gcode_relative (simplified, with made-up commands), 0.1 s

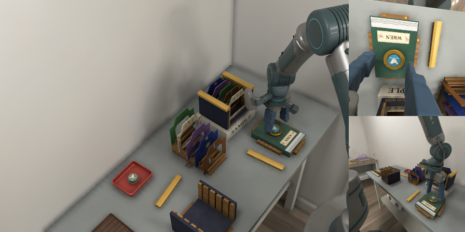R 528 -210 69, 0 9 -100, 2 100 9, 70. Base. Camera -78 592 1159, 58 -38 -72, -61 -79 -8

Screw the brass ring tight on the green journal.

G91 G1 X0.0 Y-0.1 Z18.8 A0.0 B0.0 C0.0 S76.5
